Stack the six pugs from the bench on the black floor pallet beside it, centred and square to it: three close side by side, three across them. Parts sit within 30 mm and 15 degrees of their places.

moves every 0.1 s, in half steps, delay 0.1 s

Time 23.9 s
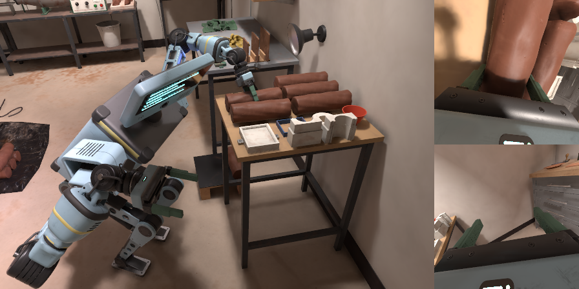C536 R480639388597508477476504403110e374682371 L536677577537584460520450416082e449624637

L500490497499500499500
L500480497496500499500
L499464499494500497500
L497446503491500497500
L496424516490498493500
L488402536491496492500
L480404558491496492500
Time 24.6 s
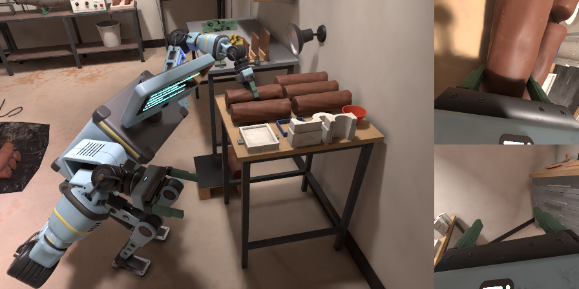C536 R480639388597508477476504403110e374682371 L536671578536582456521447418082e447626639

L474416578491494492500
L472442601493492493500
L471456619494490492500
L469474629496488493500
L474490631497486492500
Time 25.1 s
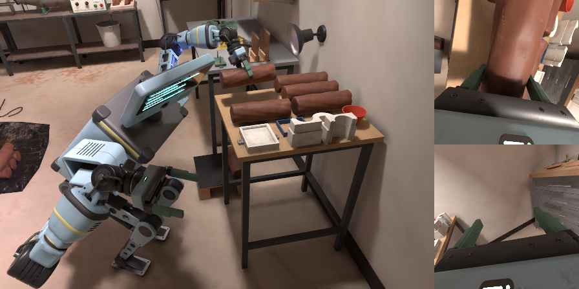C536 R480639388597508477476504403110e374682371 L529656601542578454523441422082e434633645

L481508629498482493500
L488524627498480493500
L498542620498478493500
L509558612498474490500
L514572597497470492500
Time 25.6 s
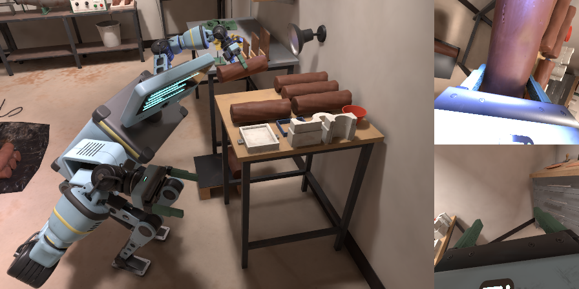C536 R480639389597508477476504403110e374682371 L525664634552575460532439427082e422641648

L518582585497468494500
L517594572496466496500
L512600559496464496500
L499606544496462499500
L486608534493460502500e499506501
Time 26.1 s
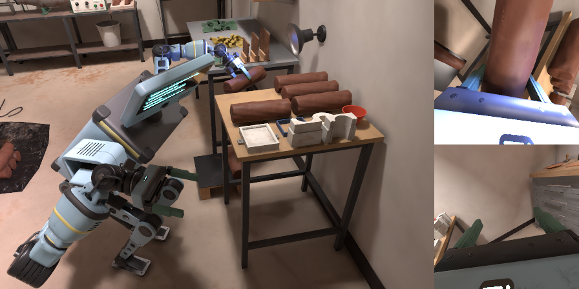C536 R480639389597508477476504403110e374682371 L531692656565573476550436441082e420647650

L469610523490460504500
L456608513489460506500
L443604504489460506500
L436602500487460504500
L432600495489462503500
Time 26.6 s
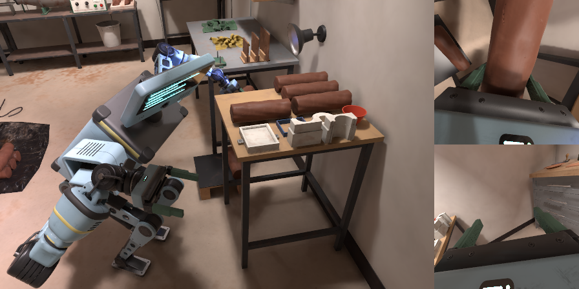C536 R480639389597508477476504403110e374682371 L524726662566575496571436470082e423644649

L432600493492464503500
L432600490493466502500
L433602488496468501500
L438604490500472503500
L442606491503474503500
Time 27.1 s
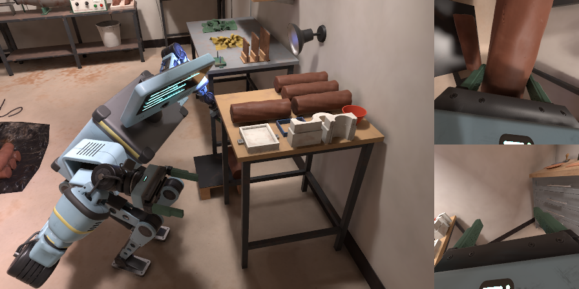C536 R480639389597508477476504403110e374682371 L507758661562578511578437500082e437647650

L446608492506478503500
L449610492509480503500
L456612494509484506500
L460614495509486508500
L465614496509490508500
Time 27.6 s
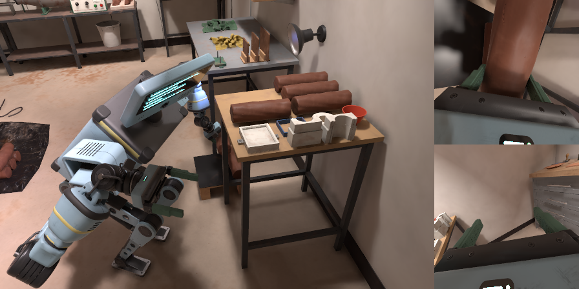C536 R480639389597508477476504403110e374682371 L496791659555579527579441514082e455672652

L467614496509492508500
L472602498506494508500
L479586499504496507500e526596459
L482568502503498506500e516566466
L487552502503500506500
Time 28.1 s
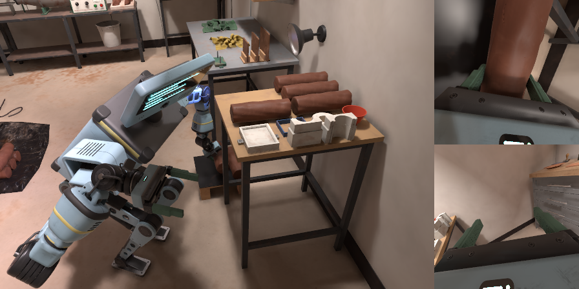C536 R480639389597508477476504403110e374682371 L491824658546582534583447517082e467702642

L485536504
L489520503503500503500
L489508503
L492498503
L492494500
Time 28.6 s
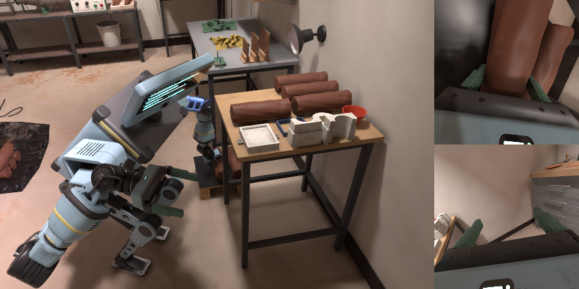C536 R480639389597508477476504403110e374682371 L490837658542584535585450517082e468714635

hold
hold
L493492502
L494502503500500503510
L494502503500500503507
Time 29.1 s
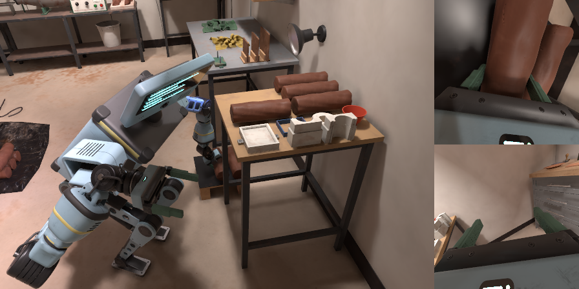C536 R480639388597508477476504403110e374682371 L490837658543583535584449517082e468714635

L494504497
hold
L497500497
L494492494
L490478493
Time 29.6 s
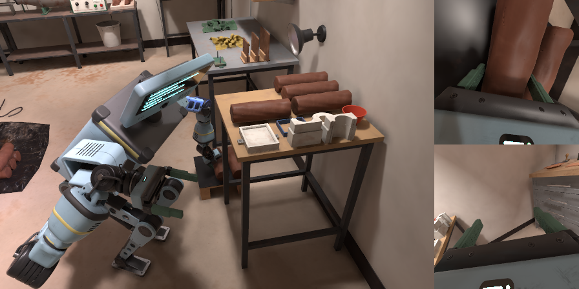C536 R480639388597508477476504403110e374682371 L490837658542584535585450517089e468714635

L483458489500502500500
L481436488499504499500
L483406486497506497500
L488380486496510496505
L504368487494514494500
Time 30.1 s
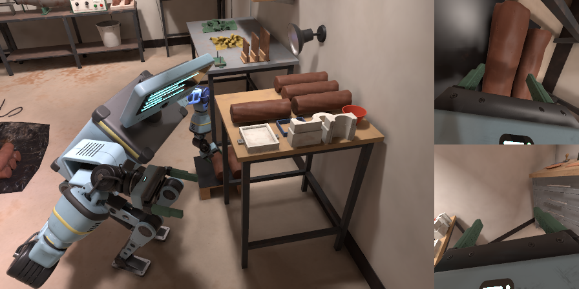C536 R480639388597508477476504403110e374682371 L485819655544584533585449515089e466700643

L518366490493516493500
L532368492493520493500e441372529
L541368495493522493500e430380518
L547372498491522492500
L554374499491524492500
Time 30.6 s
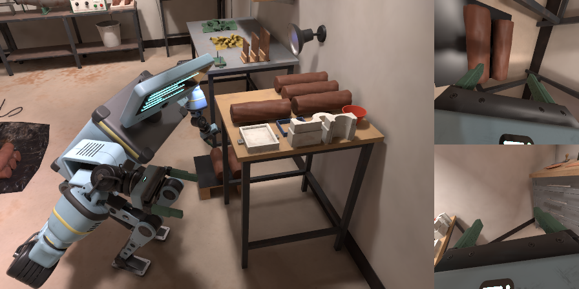C536 R480639388597508477476504403110e374682371 L492784653553582521584445504094e452667652

L559376499493526493500
L561378498491528494500
L561378498491530494500
L561380498493530493500
L562380493494530494500
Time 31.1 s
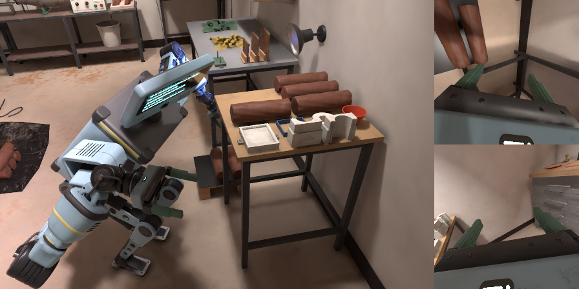C536 R480639388597508477476504403110e374682371 L507751653560580501580441488094e434644649

L562380491496532496500
L559380485496534496500
L558380481496536496500
L553380474499538496500
L548380465500538497500
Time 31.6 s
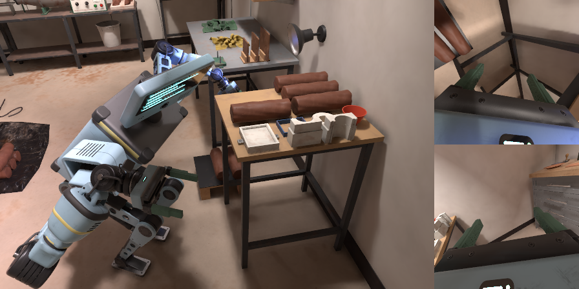C536 R480639388597508477476504403110e374682371 L523719649560578480570437467094e422642648

L539380454501536496500e513502504
L530382443501536496500e514500503
L519386435504534496500e516492498
L509392425506532497500e515486496
L497402411506530497500
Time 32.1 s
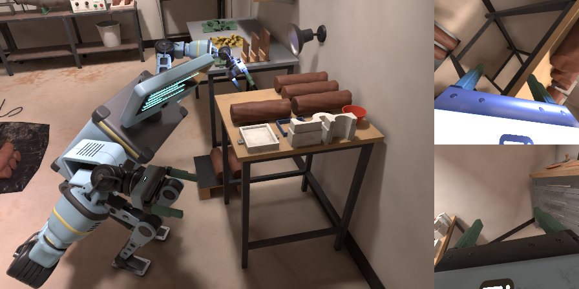C536 R480639388597508477476504403110e374682371 L531687635553577464554437445094e426641648

L490412401506528497500
L481424393506526497500
L476434387507524498500
L471446380507524498500
L471456377507524498500
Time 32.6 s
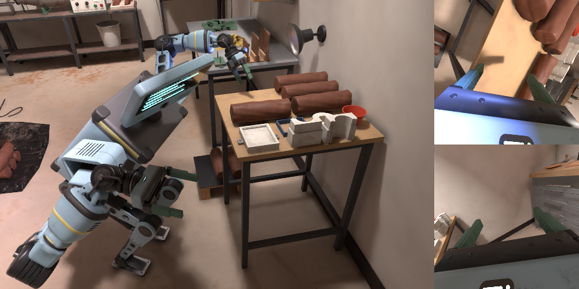C536 R480639388597508477476504403110e374682371 L528666607544579457537440429094e428634645

L468466377510524498500
L467472376510522498500
L465478372510522498500
L468484375508522500500
L473490396507518498500
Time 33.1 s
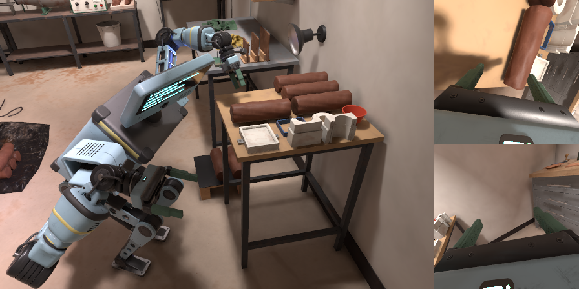C536 R480639388597508477476504403110e374681371 L519658573536583456520448417094e434623639

L480492423504514499500
L491496458
hold
L500500500
hold
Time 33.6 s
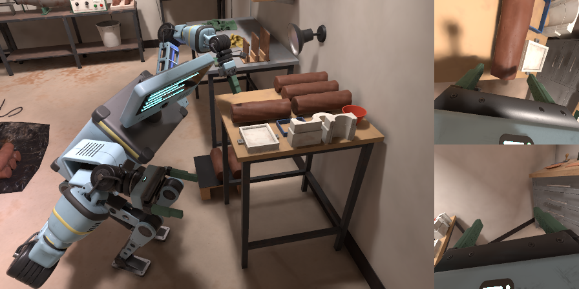C536 R480639388597508477476504403110e374682371 L516656559533584456513450414094e439615632

hold
hold
L537510499
L572522497500498500500
L585536493
L576542487500498500500
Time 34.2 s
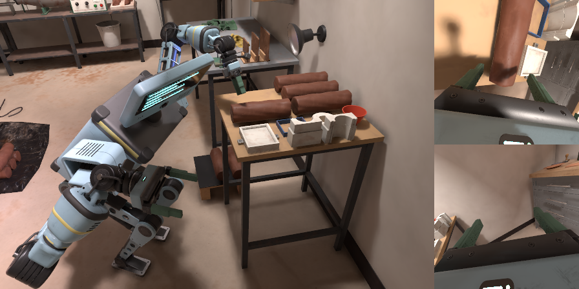C536 R480639388597508477476504403110e374682371 L523658559533584456514450414094e445615630

L566552481
L558558475499498499500
L541554475
L524542478
L512530484
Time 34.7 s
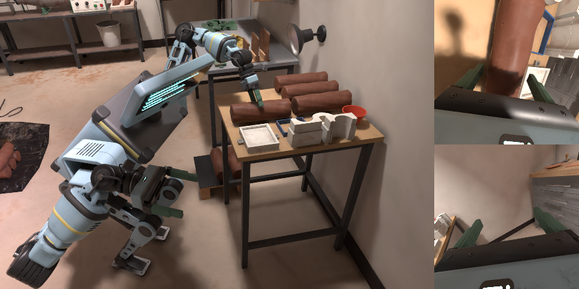C536 R480639388597508477476504403110e374682371 L540672554533584457515450415094e461614623

L507520490
L504508496
L501502499
hold
L500500500500500500472
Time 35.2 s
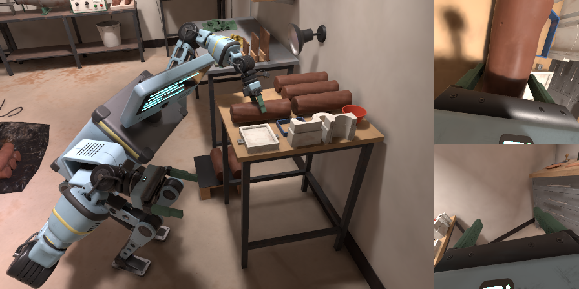C536 R480639388597508477476504403110e374682371 L542677551534584457515450415094e464614621

hold
hold
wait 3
L500492500
L500482500497500500500
L499464504494500500500
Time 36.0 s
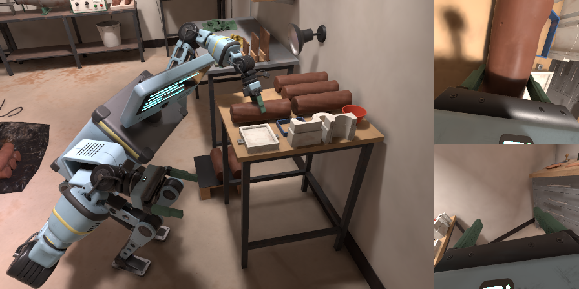C536 R480639388597508477476504403110e374682371 L542677551534584457515450415082e464614621

L497444509493498499500
L493420518490496496500
L484398537489494495500
L474400564487490496500
L469414587490484496500
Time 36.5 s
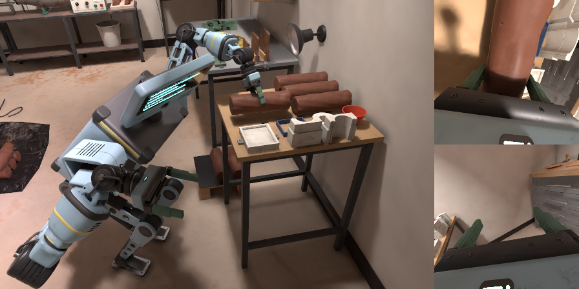C536 R480639388597508477476504403110e374682371 L541666556533582453517446418082e459615626

L465436608491480497500
L462448625493478499500
L460464636493478499500
L463474639493478499500
L467488641493476499500
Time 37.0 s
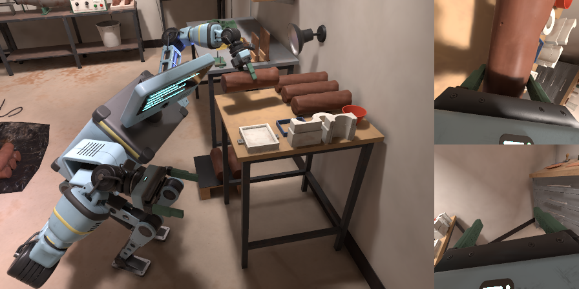C536 R480639389597508477477504403110e374682371 L531654585542579455531441426082e439625639

L472496640493474499500
L478508640491474497500
L487518640490472496500
L495532637489472495500
L501542632489470495500
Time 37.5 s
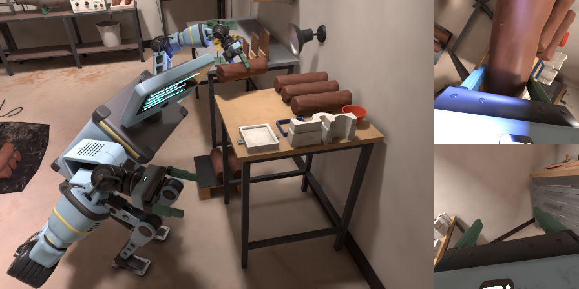C536 R480639389597508477477504403110e374682371 L525659623551576460547437439082e423636646

L509558620489468495500
L514574609489466495500
L516590590489464497500
L511602575489462500500
L502612552490460502500
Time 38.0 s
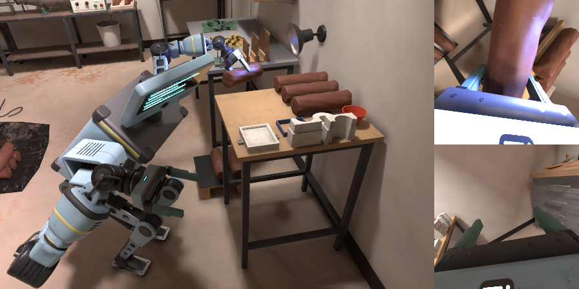C536 R480639389597508477476504403110e374682371 L529681653563572470561431461082e420645649

L492620534492462503500
L475622515493464504500e497508503
L462618505494466503500
L448614497499468501500
L435612493501472504500
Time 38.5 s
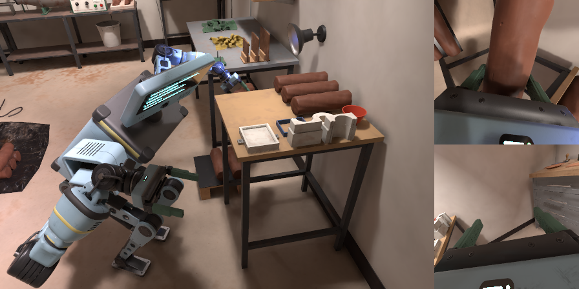C536 R480639389597508477476504403110e374682371 L526718662567574488573432489082e421646650

L425608488501476504500
L419604489506476503500
L415602487506478503500
L412602484507480504500
L412600484507482504500
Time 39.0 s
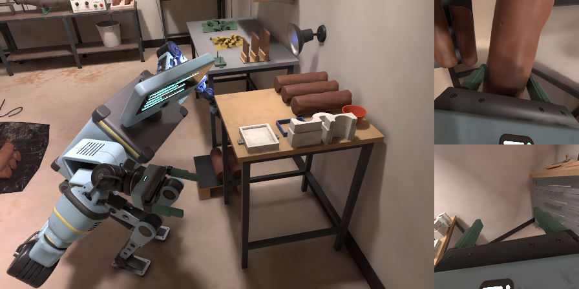C536 R480639389597508477476504403110e374682371 L508751660564577508577436505082e431644650

L412600484507484504500
L415602487507484504500
L415604487509486506500
L418606487510488507500e583598494
L421608487509488508500
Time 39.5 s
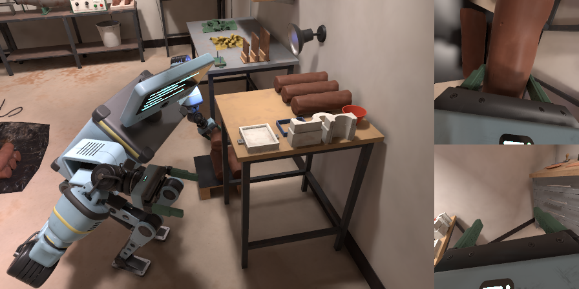C536 R480639389597508477476504403110e374682371 L486783656557579524579439512082e447664653

L425614488506490508500
L431614491506492508500e545638463
L440606492506492508500e522626460
L449592495504494510500e506608462
L467572499504498507500e499584466
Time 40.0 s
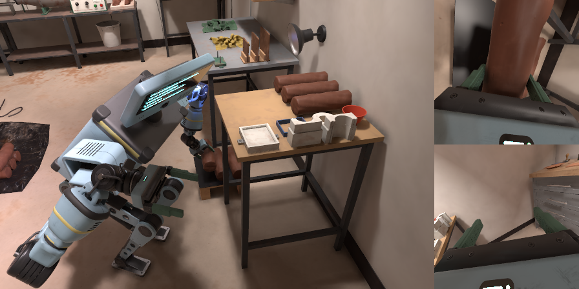C536 R480639389597508477476504403110e374682371 L470817653548581533582445516082e464699645

L475556500503498506500e494566472
L482538502501498504500e493550479
L484524502501498504500e491534486
L489510503e493522493
L492500503501500501500e494512497
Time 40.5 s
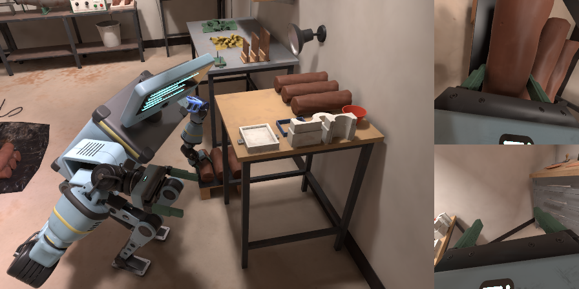C536 R480639389597508477476504403110e374682371 L466836653543584534585449517082e464716636

L494494500e496506501
Le497504500
hold
hold
L494492500
L497502503500500503510
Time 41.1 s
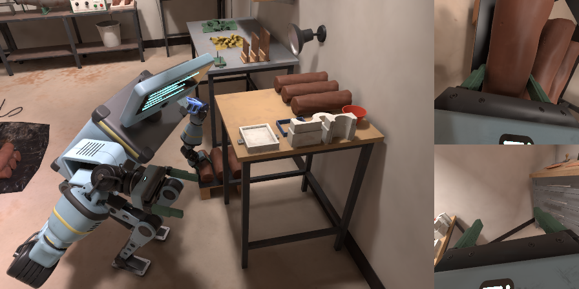C536 R480639388597508477476504403110e374682371 L466837653543583535585449517082e464717635

L497502503500500503507
hold
hold
L497500497
L494492494
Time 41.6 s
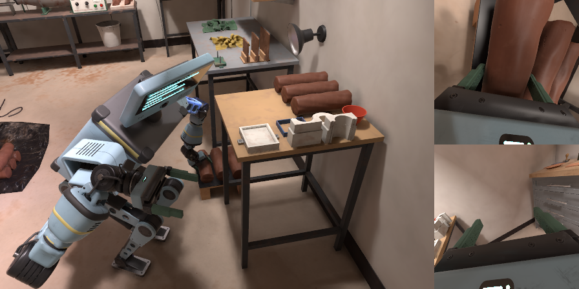C536 R480639388597508477476504403110e374682371 L466837654542584535585450517089e463717635

L490478493
L486458492499502499500
L484436490
L493406493499504499500
L504384496499508499505
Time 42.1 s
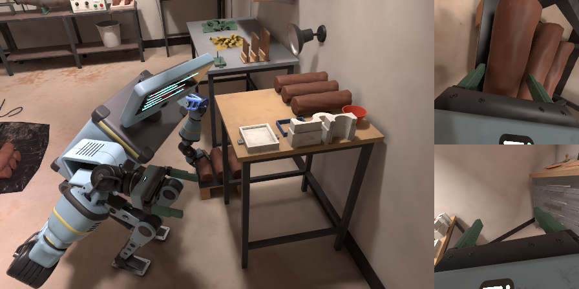C536 R480639388597508477476504403110e374682371 L463828652543584534585450517089e463709640

L521374504500510497500
L540374508500512497500
L554380513497514497500
L564384517497514497500e445368519
L571390522497516497500
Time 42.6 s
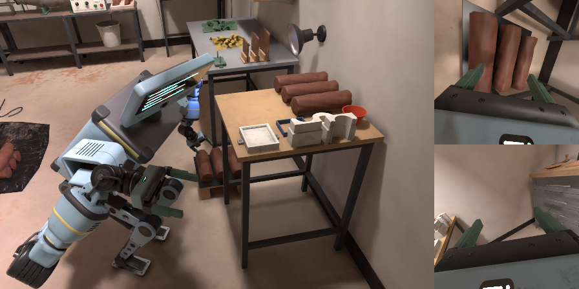C536 R480639388597508477476504403110e374682371 L469796653546583530586449509094e457676651

L575394523497516497500
L578396526497516497500
L582400527497516497500
L585404527499516499500
L587404526500516497500
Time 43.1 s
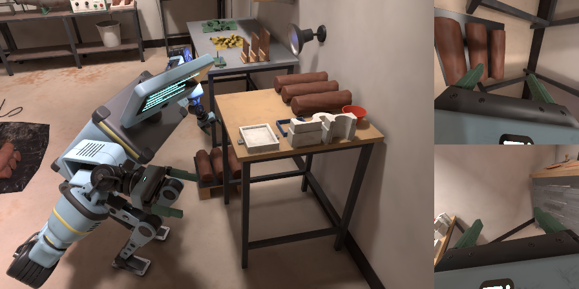C536 R480639388597508477476504403110e374682371 L489768659551583521585448499094e444647650

L585402524500518494500
L584400523500520494500
L584400523501520496500
L582400521501520496500
L581398514501522496500
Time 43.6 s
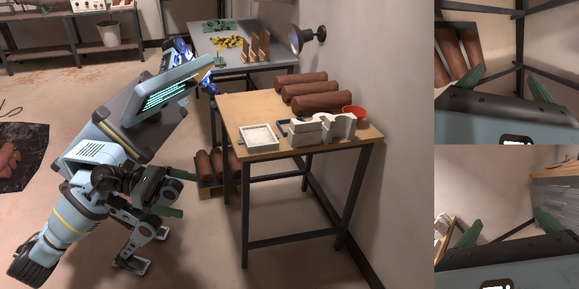C536 R480639388597508477476504403110e374682371 L512741666556582513582445484094e439634645

L581396509503524497500
L579396499504526499500
L579396487506528497500
L576396476507530496500
L574398466507534496500
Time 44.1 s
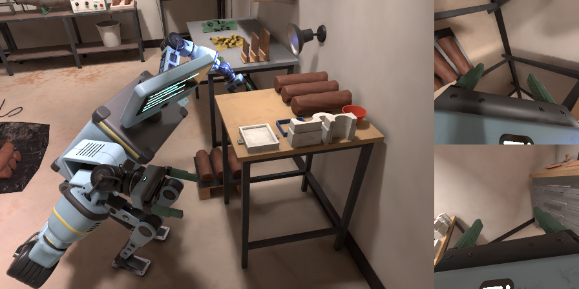C536 R480639388597508477476504403110e374682371 L533713667560580502575445465094e438631643

L573398456507536496500
L570400448508536494500e525508502
L566402441510536493500
L563404435508538491500
L560406427510540490500
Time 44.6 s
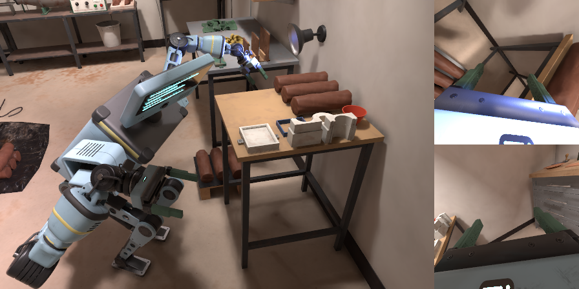C536 R480639388597508477476504403110e374682371 L552686655561578489558446439094e445631643

L558410420510542490500
L555412414508542489500
L551416413508540489500
L541430426507534487500
L530448443504526490500
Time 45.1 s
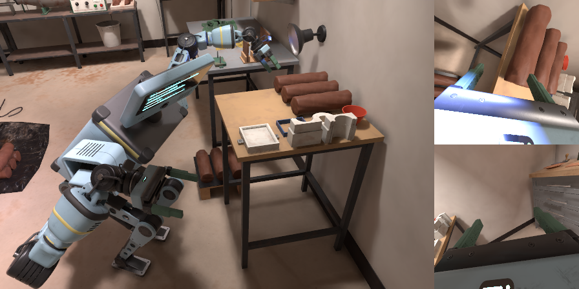C536 R480639388597508477476504403110e374682371 L567662634560575473526449418094e458631639

L516472469500514494500
L505490489
hold
hold
hold
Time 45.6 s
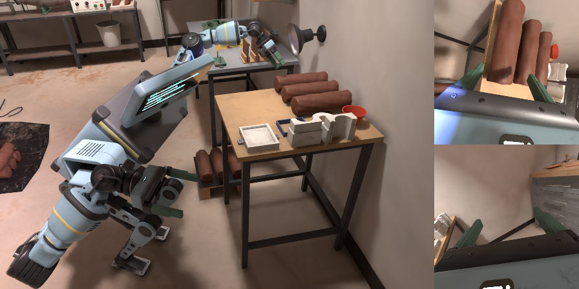C536 R480639388597508477476504403110e374682371 L572655626560573467513450415094e463630636

Le500514508
Le504528515
L500500500e507536518
L500500500501500499500e507538518
L500498500e510538515
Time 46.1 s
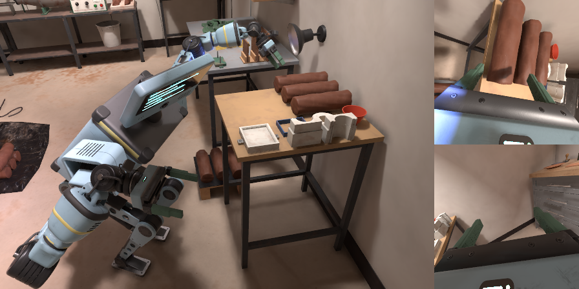C536 R480639388597508477476504403110e374682371 L572655626560573467513450415094e464635639

Le513538513
Le511536511
Le514532508
Le513530507
L501500501e513528504
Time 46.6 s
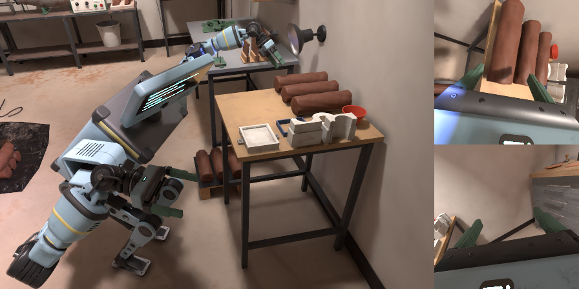C536 R480639388597508477476504403110e374682371 L572655626560573467513450414094e467645642

Le511526503
L499500501e511524503
Le507516501
hold
hold
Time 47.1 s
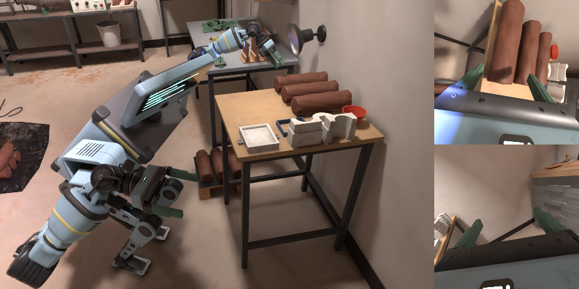C536 R480639388597508477476504403110e374682371 L571656626560573467513450414094e470651643

hold
hold
L527524495500498500500
L554548488500494500500
L565562482
L565558482500496500500
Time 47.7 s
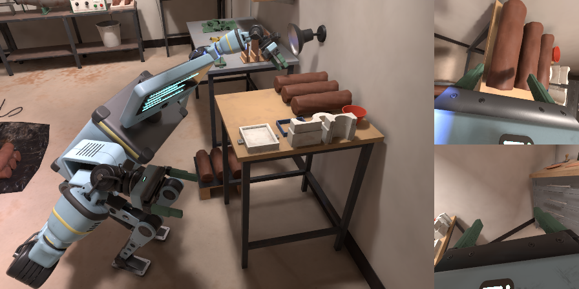C536 R480639388597508477476504403110e374682371 L577660625561573468515450415094e472650641

L566556483
L566552486
L558540489
L545528494
L531516497
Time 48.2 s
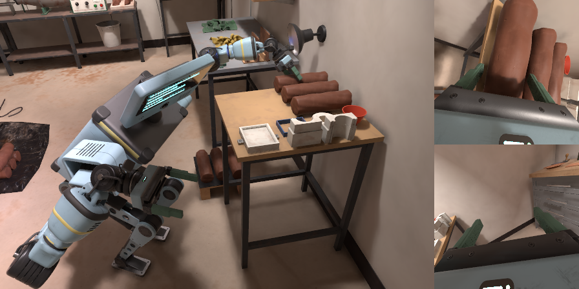C536 R480639388597508477476504403110e374682371 L594674621561573469516450415094e484647632

L520510500
L511502500
hold
hold
L500500500500498500472
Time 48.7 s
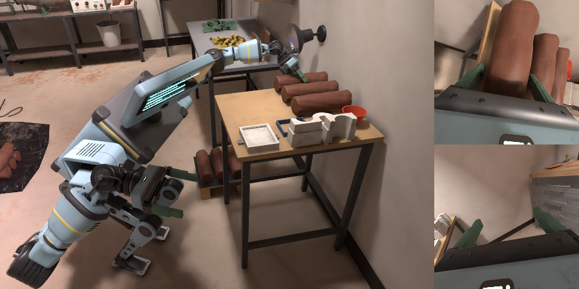C536 R480639388597508477476504403110e374682371 L599676620561573469516450415094e489648628

hold
L500500500500500500500
hold
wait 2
L494496500
L487490499
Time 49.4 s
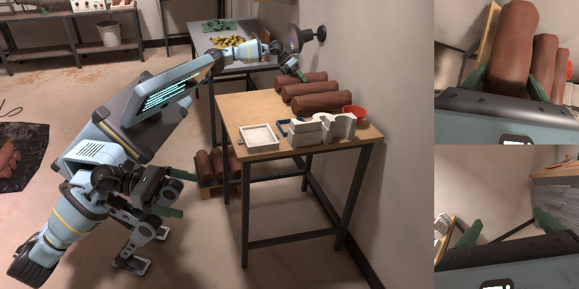C536 R480639388597508477476504403110e374682371 L599676620562573469516450415082e489648628

L475478498497500500500
L462464496
L449448498493500499500e458502537
L438434504491500494500
L418422527489500495500
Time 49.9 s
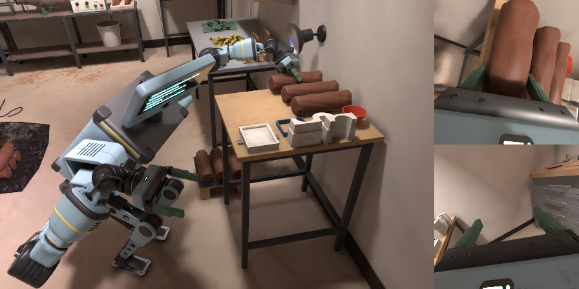C536 R480639389597508477476504403110e374682371 L591674621560574468519449416082e483648633

L410442549487500496500
L413480572487498496500
L422520586489498497500
L432546590489498500500
L439558583490498499500
